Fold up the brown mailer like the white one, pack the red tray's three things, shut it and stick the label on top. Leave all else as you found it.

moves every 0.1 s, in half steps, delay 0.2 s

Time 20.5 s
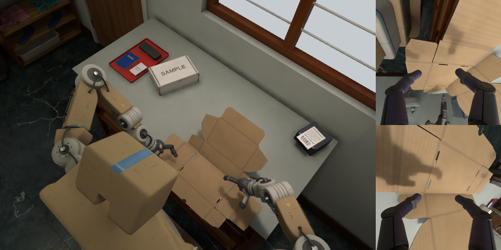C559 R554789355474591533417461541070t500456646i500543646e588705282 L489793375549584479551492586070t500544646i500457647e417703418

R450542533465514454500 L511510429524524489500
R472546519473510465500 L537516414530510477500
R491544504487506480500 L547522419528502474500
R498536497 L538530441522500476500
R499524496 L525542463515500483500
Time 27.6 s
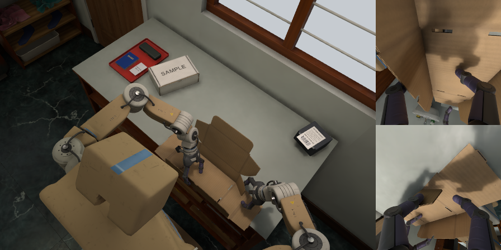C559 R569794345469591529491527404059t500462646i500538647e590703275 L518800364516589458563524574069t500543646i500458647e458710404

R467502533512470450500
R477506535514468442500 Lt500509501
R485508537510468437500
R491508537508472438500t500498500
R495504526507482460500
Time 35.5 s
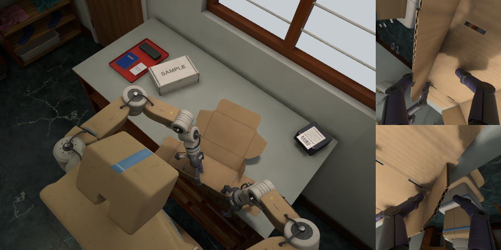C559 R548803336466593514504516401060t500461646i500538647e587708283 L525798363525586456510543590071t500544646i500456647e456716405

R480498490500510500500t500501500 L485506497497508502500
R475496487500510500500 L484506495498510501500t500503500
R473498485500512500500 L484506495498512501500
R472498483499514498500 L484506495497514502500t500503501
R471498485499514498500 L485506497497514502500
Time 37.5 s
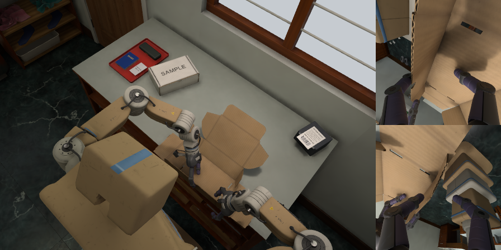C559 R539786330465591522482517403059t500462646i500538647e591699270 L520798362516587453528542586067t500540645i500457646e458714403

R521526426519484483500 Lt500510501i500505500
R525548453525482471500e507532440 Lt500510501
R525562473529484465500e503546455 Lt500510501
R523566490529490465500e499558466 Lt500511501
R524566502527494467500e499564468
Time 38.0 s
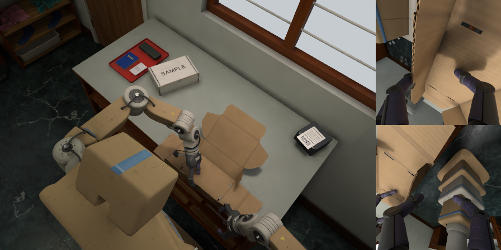C559 R545791313473591532497533405060t500461646i500538647e594706250 L520798362516587453528542586067t500541646i500458647e458714404

R521548504519498475500e494548479 Li500503499
R511524502510500487500
Lt500512501
hold
hold
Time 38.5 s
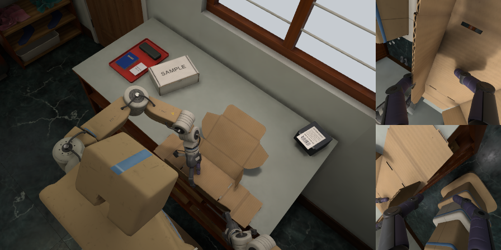C559 R550804313489588546509547412060t500461646i500538647e593716245 L520798362516587453528542586067t500541646i500458647e458714404

Lt500513501
R501498504 Li500502500
R511496517498498501500
R520496533498498504500 Lt500513501
R521494544495508514500 Lt500514501
R512492549490518523500
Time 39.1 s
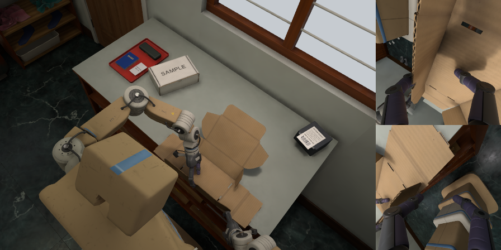C559 R552803315488588546510547412060t500461646i500538647e593715247 L519798362516587453528541586067t500541646i500458647e458714403

R500486550483526528500
R490484546481528527500
R489488528486520518500 Li500501500
R494492512t500498501
Lt500515501
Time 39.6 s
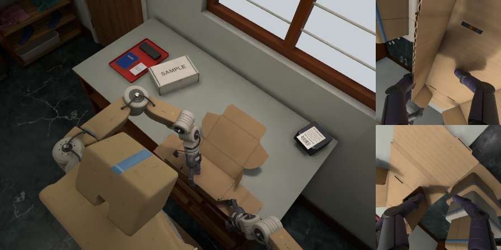C559 R553801327478590539485536408058t500463646i500538647e594712259 L520798362516587453528542586067t500541646i500458647e458714403

hold
Rt500498500
R493496508497504502500t500498500 Lt500515500
R483490523487516510500
R473484533479524516500t500498500 L493516498i500501500
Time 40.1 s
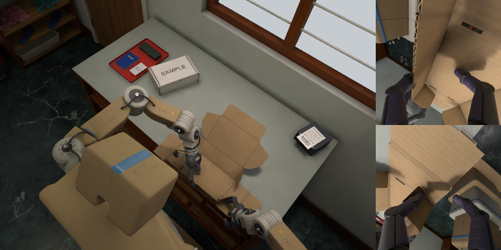C559 R552801328477590538482534408059t500462646i500538647e593712260 L519798362516587453528542586067t500542646i500458647e458714404

R464480535478528517500
R462482529479526516500t500498500
R458482527480524513500e484484558 Li500501499
R457484523480522510500
R455488520483518508500
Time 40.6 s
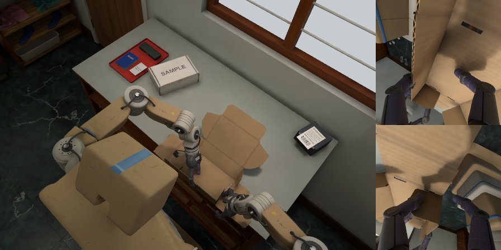C559 R544797335472592527458513410060t500461646i500538647e590709275 L520798362516587453528542586068t500541646i500457647e458714404

R455490514486516505500 Lt500516500i500501500
R460494507490512503500
R468494501492510503500t500501500
R469496499492508503500
R475496497492506503500 Li500502500
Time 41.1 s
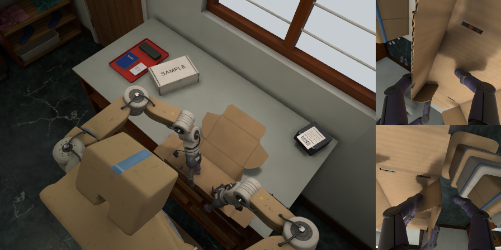C559 R534795338470593520446501416061t500460646i500538647e586708286 L519798362516587453529542586069t500542645i500456646e458714404

R484498499
Li500503501
R497498500500500500500t500502500
R512498499504496499500
R539500498512488496500t500502499
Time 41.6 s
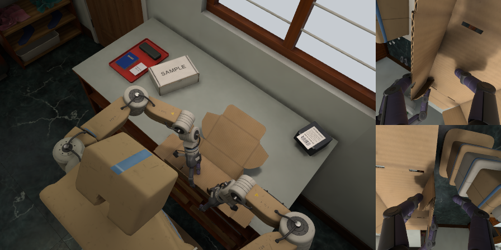C559 R531795338470594518443497418061t500460646i500538647e585708288 L519798362516587453529542586069t500542645i500456647e458714404

R561502491516480495500 Li500503500
R567504476518476494500 Lt500515501
R563504464520468490500
R553504454520460487500t500500501e521492431
R538502458516462488500t500499501
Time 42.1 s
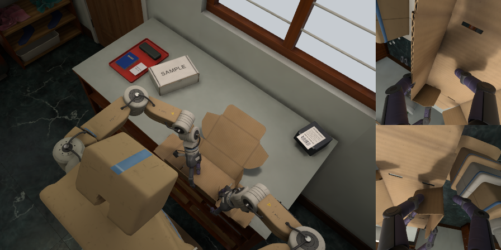C559 R545796334470592525459511409059t500462645i500538647e591708274 L519798362516587453529542586069t500542646i500457647e458714404

R519500475508478491500 Li500503499
hold
hold
hold
hold
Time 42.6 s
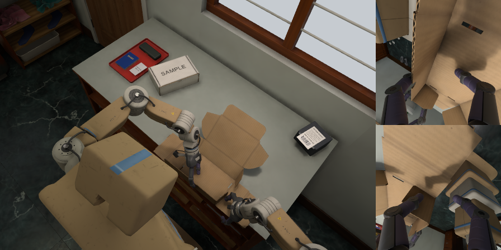C559 R550797329471592527477520405060t500461646i500538647e592707267 L519798362516587453528542586068t500542646i500457646e458714403

R527494492499526516500t500495500i500505500
R555490486497550530500t500490500i500510500
R570490479498562537500
R570490477499564536500 Lt500516500i500503500
R568494471505562534500
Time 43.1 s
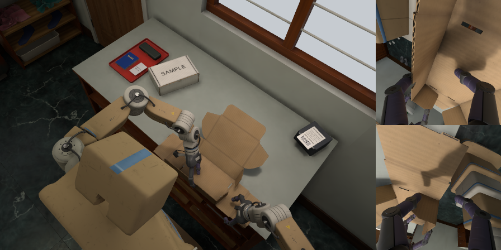C559 R559796327465587534449513415076t500453646i500546647e594709255 L519798362516587453528542586068t500542646i500457646e458714403

R569496462514556525500
R576498452535542506500
R582500445552532486500
R568502451557526476500
R549508462553522474500
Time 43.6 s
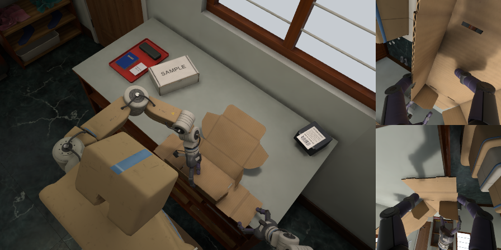C559 R579795317474571565417518447079t500451646i500548647e588715224 L519798362516587453528542586068t500542646i500457646e458714403

R525532481534514482500
R506554495
R492552506
R484538509501500502500 Lt500515500
R475512519502500506500e511514527
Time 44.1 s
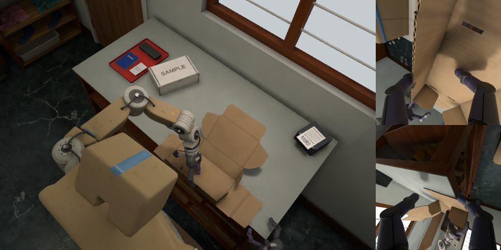C559 R586803313489554583416539463079t500451646i500548647e585721220 L519798362516587453528542586068t500542646i500457646e458714403

R469490526502500513500
R478456524502498526500 Li500502501
R489432516502496536500
R495424524501496534500 Lt500515501
R494432535499498528500 Li500502500
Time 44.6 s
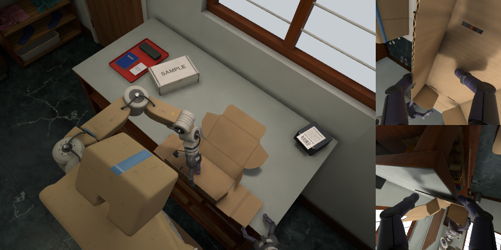C559 R581798318479550584410525463080t500451646i500548647e586720222 L519798362516587453528542586068t500542645i500457647e458714403

R491442547497498525500
R487448555495496524500
R483454561493496523500
R480462563491496524500 Li500502499
R478472567489496526500
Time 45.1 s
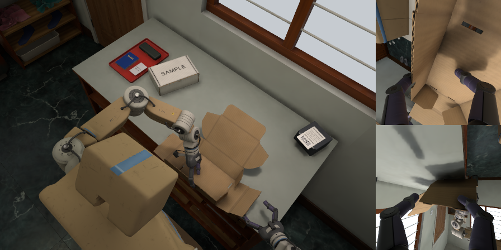C559 R578784329466546582408502460080t500451646i500548647e589717227 L519798362516587453528542586069t500542646i500457647e458714404

R476480568488494524500
R475488569485494524500i500499500
R472494572484494522500e513500586
R464500568481496522500
R458506564478496524500
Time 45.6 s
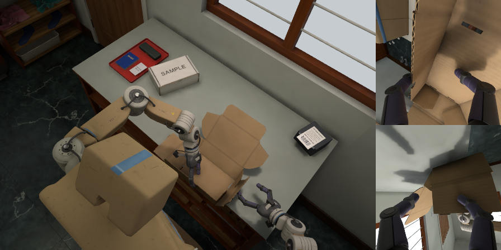C559 R572780347452546574413478457080t500451646i500548647e593718245 L520798362516587453528541586069t500542646i500457646e458714404

R465516557477498525500
R478524547475500524500 Li500503500
R497528542479502521500
R510530543485504519500i500499500
R509524536489500516500
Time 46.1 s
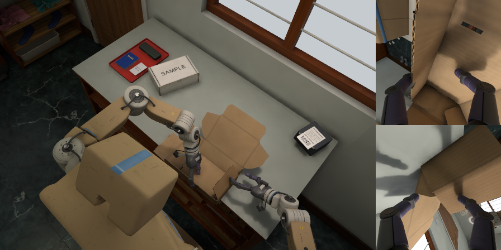C559 R566784360439548563422451462082t500451646i500550646e592722266 L519798362516587453528541587068t500542646i500457647e458714404

R502516526497492512500i500496501
R485506517510482503500i500494501
R470500507522478493500i500493501
R463496491526484485500i500494501
R461494472523494480500t500504500i500494500
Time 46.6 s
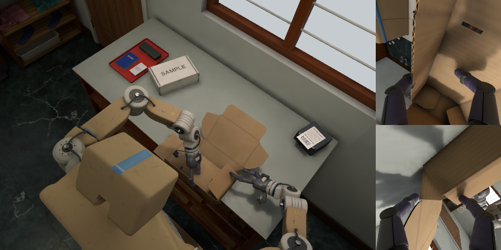C559 R565787366429541557430446453080t500451646i500548647e587727278 L520798362516587453528542586068t500542646i500457647e458714404

R463494461514500482500t500509500i500489500
R466498465505502481500
R470510480495510466500t500507500i500493500
R478518494485520454500t500507499i500495499
R496514498470534460500i500497500e507450502
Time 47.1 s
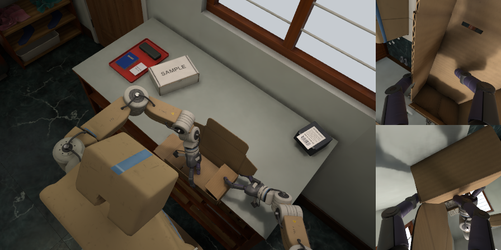C559 R557787360437548561422464449063t500457646i500537646e591723267 L520798362516587453528542586068t500542646i500457647e458714404

R515506496457548477500t500504500i500499500e502450516
R517502492454556492500t500502500i500501500e498458527
R507502490455558504500
R491504484461556512500t500501500i500498500
R479508483472552519500t500495500i500505500 Lt500515500
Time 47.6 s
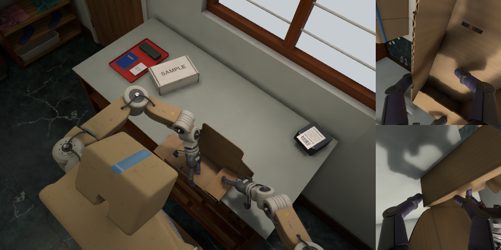C559 R559790359471577556405468495062t500461646i500540646e592712271 L519798362516587453528542586068t500542646i500457647e458714404

R462514476485548527500t500491500i500511500
R453518471497548532500t500492500i500512500
R455518474501556534500i500508500
R467514483500558533500i500504500e500538477
R481508492501540522500e499520488 Li500503500
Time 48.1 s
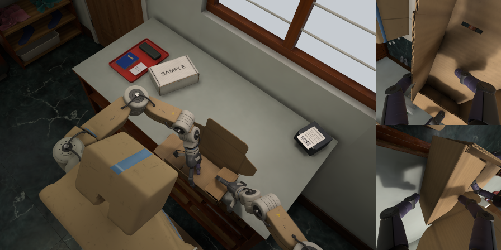C559 R551794353478578558424448540082t500452646i500551646e592718268 L519798362516587453528542586068t500542645i500457647e458714403

R493502498i500499500e499508496
Ri500498500
Ri500496501
Ri500496501
R497496500501500502500t500503500i500499500 Lt500515501
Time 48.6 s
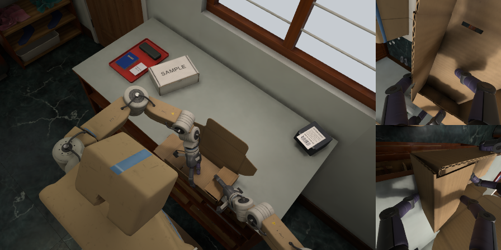C559 R549795353481576562438441552084t500452646i500553646e592721266 L519798362516587453528542586068t500542645i500457647e458714403

R497494500504502505500
R496494501
Rt500497500
R497500502498498497500t500503500i500489501
R497502502492498493500
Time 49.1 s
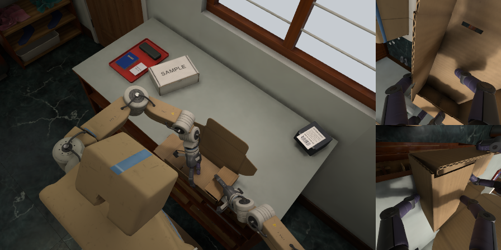C559 R549794353480574564440439552083t500453646i500553646e592721265 L519798362516587453528542586068t500542646i500457647e458714403

R498504501487498490500t500505500
R498504501486498488500t500505500i500493500
R498506501486498488500
R499504498486498488500t500504500i500493500
R499504498488498487500t500506500i500491500 L493516498
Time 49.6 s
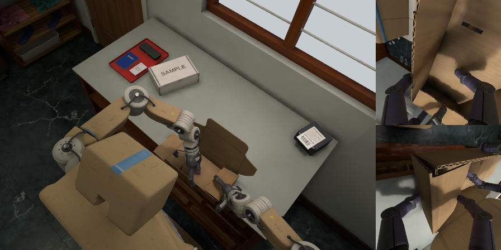C559 R549796353485581556434449556072t500457646i500546647e591718272 L519798362516587453528542586068t500542646i500457647e458714403

R500504500488498487500i500490499
R500504500487500490500t500505499i500490499
R500504497487500490500t500505499i500490499
R500502497489500488500t500505499i500490499 Li500502499
R500502497489500488500t500505500i500490500
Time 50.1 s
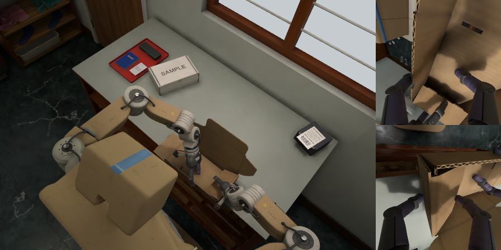C559 R549797353492588547429462560061t500463645i500541646e588714281 L519798362516587453528542586068t500542646i500457647e458714403

R502502496489500488500t500505500i500490499
R503502498490500490500t500505500i500491499
R502502496490500490500t500505500i500490499
R502500496490500490500t500504500 Li500503500
R502498496490500490500t500504500i500490499
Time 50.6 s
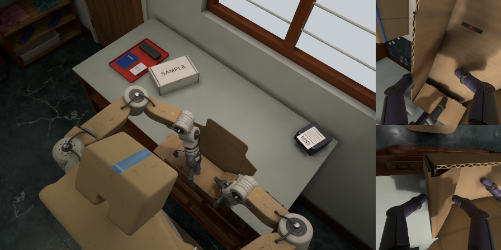C559 R550799352500592538426474563048t500470645i500534646e584712289 L519798362516587453529542586068t500542646i500457646e458714403

R502498496492500489500t500504500i500491499
R502500496492500489500t500504499i500491498
R503498498491500492500t500504499i500491498 Li500503501
R505498496492500493500i500491499
R504498495494500492500t500502500
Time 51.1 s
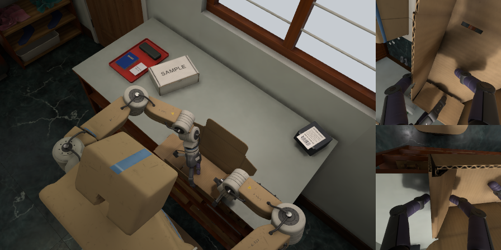C559 R551799351508595531425486564036t500476645i500529646e580709296 L519798362516587453529542586068t500542646i500457646e458714403

R504500495495500494500t500502500i500492499e487492515
R504498495496500495500t500503500i500491498e493488510
R504498495498500497500t500504500i500490498e496492505
Rt500505499i500488497e497498502
Rt500505499i500487497 Li500503499
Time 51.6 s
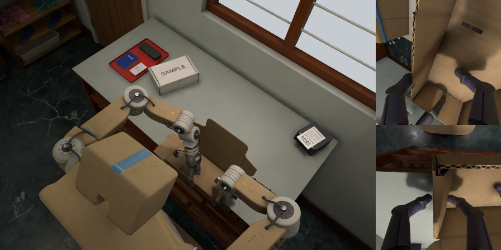C559 R552799350513595527424492564027t500480645i500524646e577707299 L519798362516587453529542586068t500542646i500457647e458714403

Rt500506498i500487496
R500498497t500506498i500486496
Rt500507498i500485495 Li500502500
R499498498t500507498i500484495 L499498498500500500500
Rt500508498i500482494
Rt500509497i500481493
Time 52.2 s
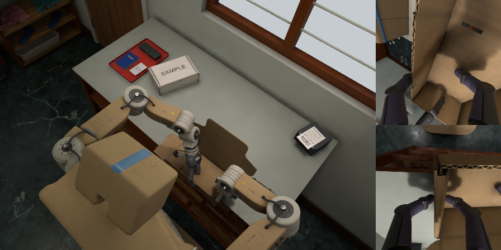C559 R552799350513595527424492564018t500485644i500520645e577707299 L519798362516587453529541587069t500543646i500457647e458714404

Rt500511496i500480493
Rt500512495i500479492 Lt500507500
Rt500513495i500477491 Lt500506499
R500498497 L494512499497500502500t500505499
R502500496t500512495i500479491 L494524499494498505500t500504500
R502500496499500498500 L492526499492498506500t500504500i500501500
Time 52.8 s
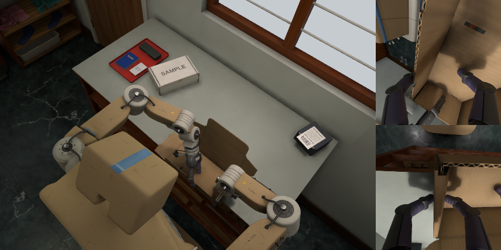C559 R552799350513595527424492565017t500485644i500519646e577707299 L520797362516587453529541586073t500548646i500458647e458714404

R502500496t500514494i500475489 Lt500504501
R502500496501500502500t500516493i500472487 L490524493
R504500495505500506500t500517492i500470486
R504500495506500508500t500517492i500470485 Li500505500
R502498496506500508500t500517492i500469485 Lt500506502i500506500
